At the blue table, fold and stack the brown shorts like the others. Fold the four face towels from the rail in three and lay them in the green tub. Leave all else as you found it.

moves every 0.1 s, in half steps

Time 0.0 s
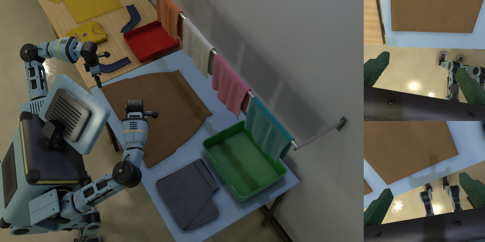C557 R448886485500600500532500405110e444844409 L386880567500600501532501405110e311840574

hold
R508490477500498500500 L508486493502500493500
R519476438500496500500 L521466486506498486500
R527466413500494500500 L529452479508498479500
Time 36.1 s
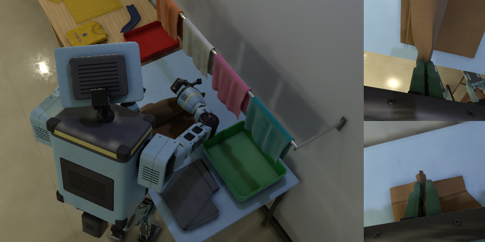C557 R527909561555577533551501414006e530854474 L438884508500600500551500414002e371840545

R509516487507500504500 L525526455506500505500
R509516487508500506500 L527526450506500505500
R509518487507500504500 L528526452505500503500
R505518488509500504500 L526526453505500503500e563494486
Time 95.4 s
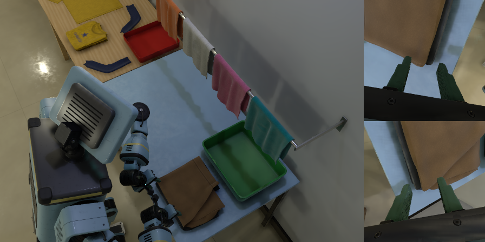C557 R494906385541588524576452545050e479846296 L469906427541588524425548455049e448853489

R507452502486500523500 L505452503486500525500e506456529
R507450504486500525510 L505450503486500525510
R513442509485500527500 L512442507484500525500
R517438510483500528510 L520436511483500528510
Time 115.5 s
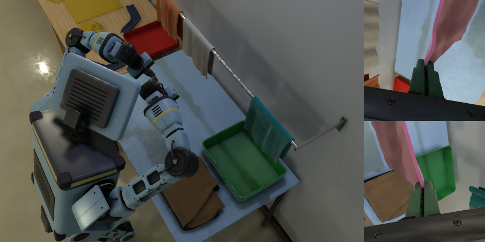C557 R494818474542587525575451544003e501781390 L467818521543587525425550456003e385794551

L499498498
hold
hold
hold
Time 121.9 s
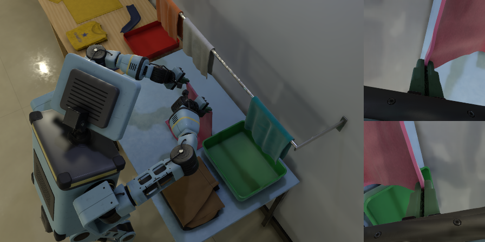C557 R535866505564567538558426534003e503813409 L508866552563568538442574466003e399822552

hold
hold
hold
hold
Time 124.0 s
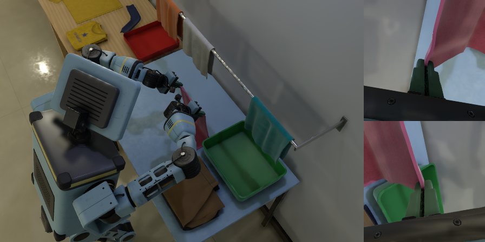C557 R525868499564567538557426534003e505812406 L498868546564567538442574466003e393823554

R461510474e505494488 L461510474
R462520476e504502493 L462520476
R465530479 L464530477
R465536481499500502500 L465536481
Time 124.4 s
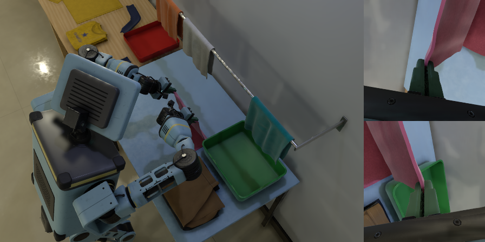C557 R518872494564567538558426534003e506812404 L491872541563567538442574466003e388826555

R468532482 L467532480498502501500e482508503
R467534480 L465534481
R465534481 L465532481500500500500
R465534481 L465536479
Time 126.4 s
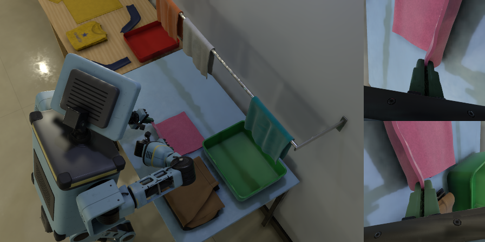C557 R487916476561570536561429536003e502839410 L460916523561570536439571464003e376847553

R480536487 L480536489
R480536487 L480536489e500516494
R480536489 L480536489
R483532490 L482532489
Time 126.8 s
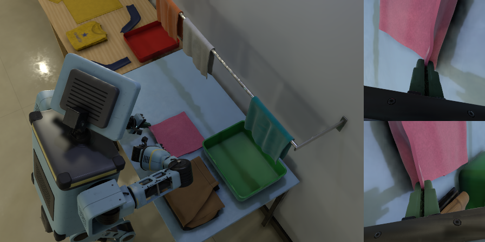C557 R482924474561570536561429536003e499845411 L455924520561571536439571464003e376851552

R485528490 L483528490
R485524490 L483526490
R485522492e492514507 L485524492
R490516495e494506508 L490516495
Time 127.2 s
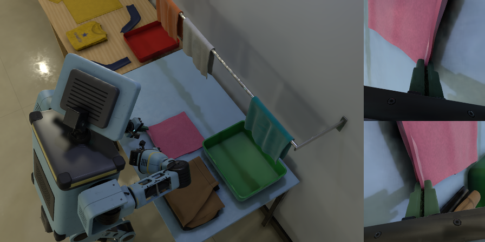C557 R479929472561570536561429536003e497849411 L452929518561570536439571464003e375854551

Re497502503 L498504499
hold
hold
R485500492 L483502490
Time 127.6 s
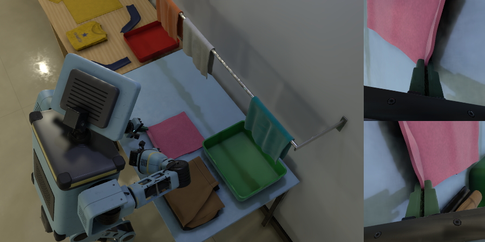C557 R479930472561570536561429536003e497850412 L452929518561570536439571464003e375855551

R473498485500500500517 L470498484500500500517
R483492490 L483492490
R500488500 L502488501
R507492504 L509492504
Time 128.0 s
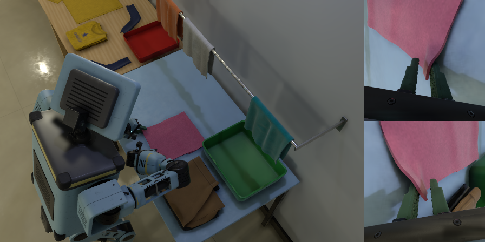C557 R476928470561570536561429536020e496850412 L449928516561570536439571464020e373855551

R500496500498500501500 L502496501499500502500
R483490490497500505500 L483488490497500505500
R467480480496500507500 L467480480496500507500e490484507
R462476476495500510503 L460476476495500510503e490484507
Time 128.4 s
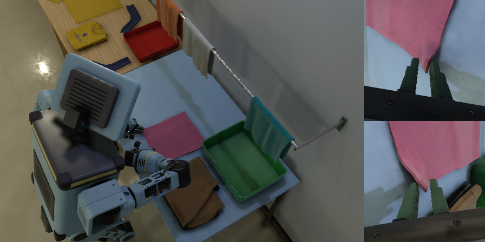C557 R472925467558574534563432538020e497849411 L444925514558574534436567462020e372853551

R465476481493500510510 L467474480495500510510e490484507
R491474496490500515500 L494474493492500515500
R519468515489500520518 L523470508487500520508
R533468522486500525500e529454477 L537468512486500525500
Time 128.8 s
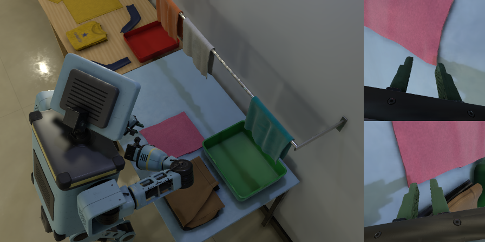C557 R471919467548583528571444542021e500844409 L445919513548583528428555458038e372847553

R533466522486500525525e525454478 L539466514486500525507
R531464522486500523500 L539466512486500523500
R531468522486500523506 L539468514486500523504
R539486526488500522500 L542486517488500522500
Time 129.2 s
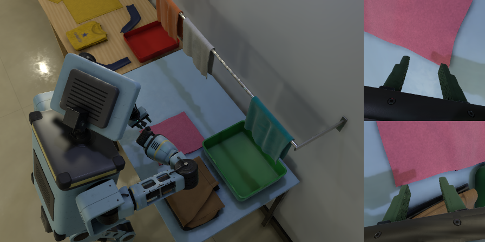C557 R478912472532593519580463548049e505836405 L453912516532593519420537453049e380839555

R546504528490500522504 L548502521487500520504
R548512530489500520500 L552512522489500520500
R549512532489500520504 L553512524489498520504
R546512530489500520500 L552512522489498520500
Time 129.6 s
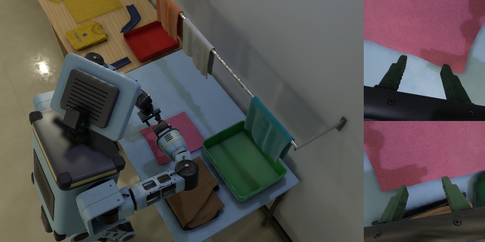C557 R488914478519598511584478550057e505837404 L463914520519598511416522450057e390837553

R546512530489500518503 L553510524489500518503
R546512530489500518500 L553510524489500518500
R546514528490500517500 L548514523490500517500
R535530521494500514500 L537532519494500514500e549512475
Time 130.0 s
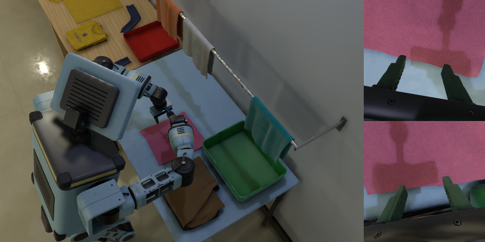C557 R499917486503600502586496551060e501840410 L475917526503600501414503449060e402839548

R523544514495500510500 L525544514496500509500e537518477
R512532505 L510530507
R504508501 L503508503500500500500
hold
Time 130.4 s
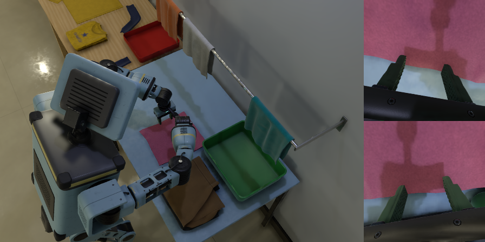C557 R501922487500600500586500551060e497845413 L478922527500600500414500449060e407841545

hold
R503514495501500498505 L498514499501500498505
R503528489501500496510 L497528497501500498510
R502534485501500498500 L494534495501500498500
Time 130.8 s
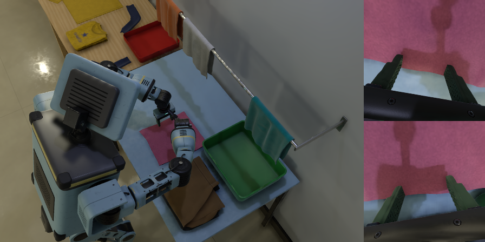C557 R501926485502600501586498551070e498846412 L477926527501600501414501449070e407843545

R502530487503500497500e505508488 L497530497503500495500
R504524491 L498524499
R501516498 L499516498
R500516500 L500514500
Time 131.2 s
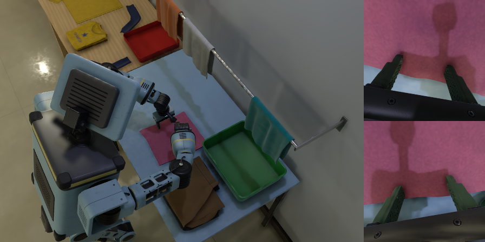C557 R502931484503600502586497551070e498848411 L477931526503600502414504449070e407846544

R500516500 L500514500
L500510500
hold
hold
R500506500500500500490 L500508500500500500490
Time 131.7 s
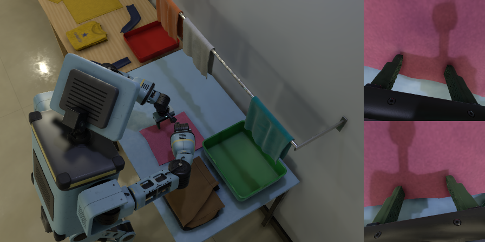C557 R502932484503600502586496551070e497849411 L477931526503600502414504449070e407846544

R500506500500500500490 L500506500500500500490
R500506500500500500490 L498506501500500500490
R499506498500500500490 L498506501500500500490
R499506498499500498490 L499506502500500500490
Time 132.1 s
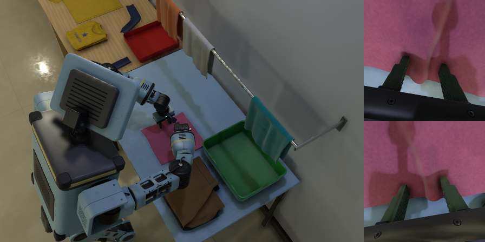C557 R502932484503600503586496551050e498849411 L477931526503600502414504449050e407846544

R501506498499500498490 L499506502500500500490
R499506498500500500490 L498506501500500500490
R499506498500500500490 L498506501499500498490
R499506498499500498490 L498506501501500498490
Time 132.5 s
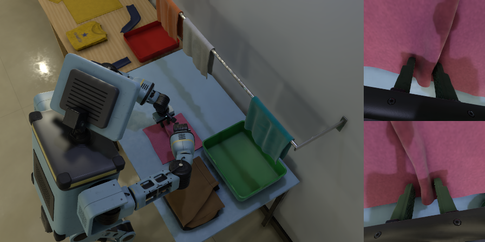C557 R502932484505600503586494551031e498849411 L477931526505600503414505449031e406846544

R499506498499500498490 L498506501502500499490
R500506500500500500490 L498506501500500500493
R500506500502500499490 L498506501500500500490
L498506501502500499500
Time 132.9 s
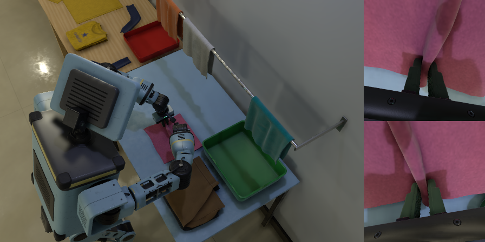C557 R502932484506600504586492551012e498849410 L477931526506600504414507449013e406846545

R499506498499500498497 L498508501500500500497
L498508501500500500500
hold
R499506498499500502495 L498506501500500500494
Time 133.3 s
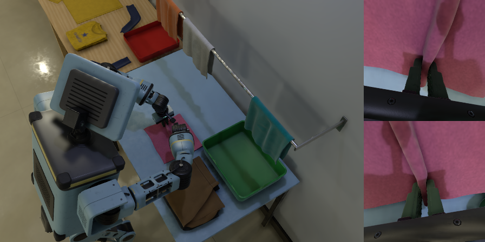C557 R502932484508600505586491551011e498848410 L477931526507600504414508449012e406846545

R499506498499500502495 L498506501498500501494
hold
hold
L498508501501500502500
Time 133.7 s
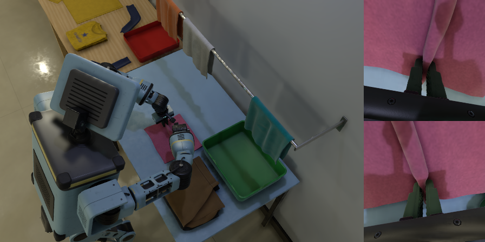C557 R502932484507600504586492551007e498848410 L477931526507600504414508449009e405846545

hold
hold
R499490498 L498492501
R499474498 L498476501
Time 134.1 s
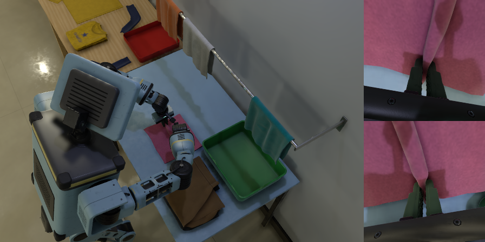C557 R502930484507600504586492551007e499848410 L477930526507600504414508450008e405846545

R500464500500500500500 L501466502
R500462500 L501462502e496474509
R500464500 L500464500500500500500
R500464500499500498500e510472497 L500466500
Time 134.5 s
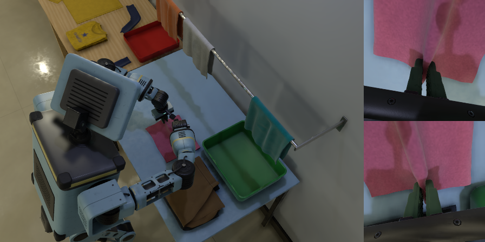C557 R502922484507600504586492551007e501844408 L477922526507600504414508450008e404841547

R500462500 L500464500
R500466500 L500466500500500500500
R500480500 L500480500
hold
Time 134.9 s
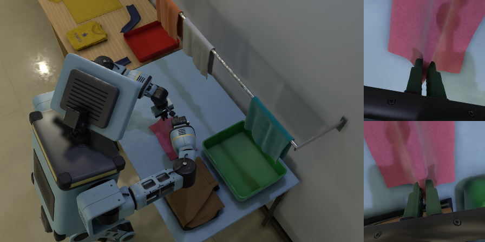C557 R502916484508600504586491551007e503839408 L477916526507600504414508450008e403838548

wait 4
L499502498
hold
hold
hold
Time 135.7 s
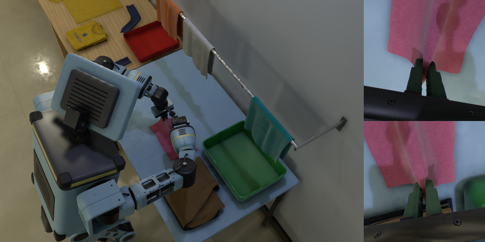C557 R502916484508600504586491551007e503839408 L477916526507600504414508450008e403838548

R498470494503500497500 L499470496501500498500
R497438490505500494500 L500440492504500493500
R499424490504500493500 L501426489504500493500
R499430490503500495500e514454483 L499430490503500495500e492462509
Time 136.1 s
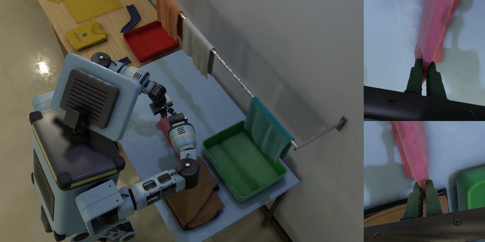C557 R501903482512599507585486550007e506833404 L477904524512599507414513450008e401834550

R502430493503500495500e512452484 L502430493502500493500
R504432491504500493500e511456482 L501432489504498493500
R506442477504496493500 L500440471505494494500
R514450463504490493500 L499450454505490494500
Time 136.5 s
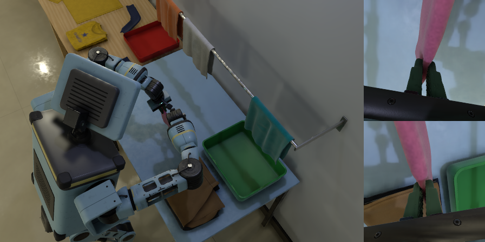C557 R502889478517598510583480552007e509823399 L476890520516598510417519448008e400826551

R516454456504488493500 L500454444504490493500
R516456456504488493500 L500456444504490493500
R514456456506488492500 L499456446505488494500
R514458456505488494500 L501458446505488494500
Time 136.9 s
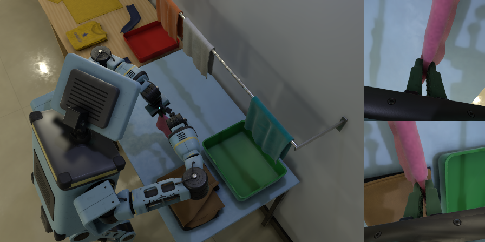C557 R506879468521596516577473558007e513817387 L477880508521597516423526442008e405822549

R516470454505488494500 L500470442505488494500
R515484452505490494500e508484441 L501484437505488494500
R515490450503490495500 L500488435505488496500
R516490447503488495500 L500488435503490497500e548486465
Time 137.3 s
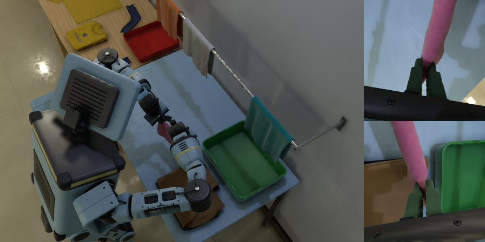C557 R509876457523595521571469564007e515814373 L477876494523595521430531436008e415819543

R516490447503488495500 L500490435503490497500e548486463
R514488454503488497500 L502490441503490497500
R507494473 L500496465501494498500
R502498491 L499498490
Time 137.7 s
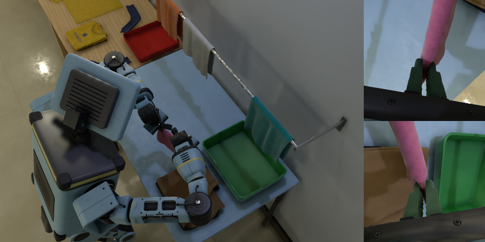C557 R512874449523594524566466567007e516814361 L477874484524594524434534433008e423817536

R500500500499500498500
R501500502 L501500502
hold
hold
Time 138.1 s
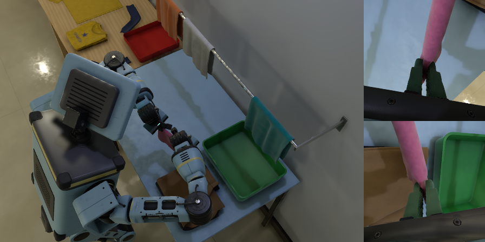C557 R512874449524594524566466567007e516813361 L477874484524594524434534433008e423817536

hold
L500500500500498500500 B502499497
B512497487
B526493472
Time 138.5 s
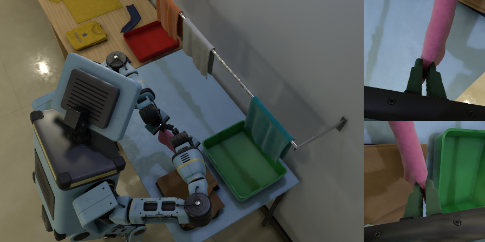C557 R515873447525594523567465565007e517813360 L481873482525594524433534434008e427818536

B540488458
B549484449
B552483445
B549484448
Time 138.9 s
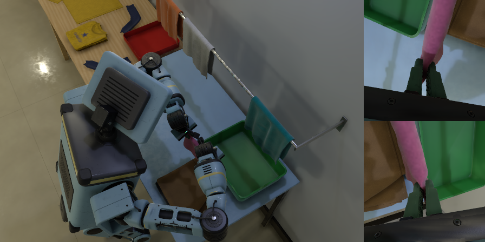C557 R542874432528594519577466554007e528813346 L514874472527594520423534445008e465818534

R495498497502500499500 B541487456
R496498499 B528491469
B514496484
hold
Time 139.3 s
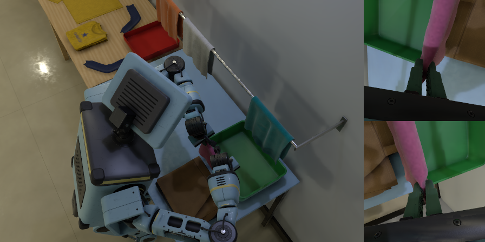C557 R554874422529594518581466548007e534814336 L530874464529594517419534452008e491817529

hold
L494498502
hold
hold
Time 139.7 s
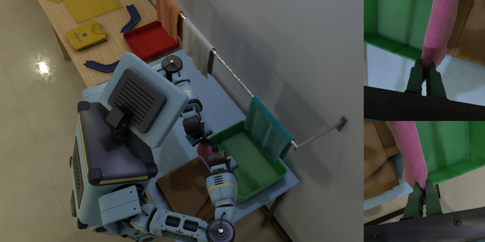C557 R553874422530594518581466548007e533814336 L528874465529594517419534452008e490817529

hold
hold
hold
hold
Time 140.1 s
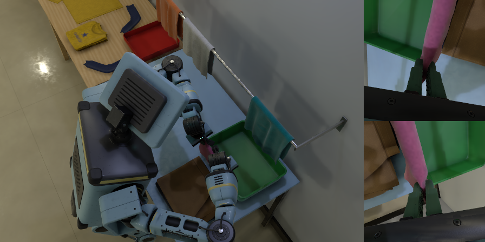C557 R553874422530594518581465548007e534814336 L528874465529594517419534452008e490817529

hold
hold
hold
hold
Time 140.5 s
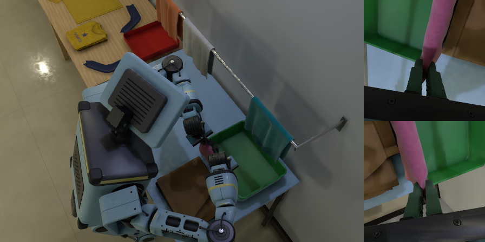C557 R553874422530594518581465548007e534814336 L528874465529594517419534452008e490817529

hold
hold
hold
hold
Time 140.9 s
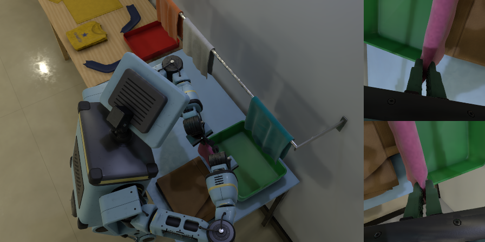C557 R553874422530594518581466548007e534814336 L528874465529594517419534452008e490817529

hold
hold
hold
hold
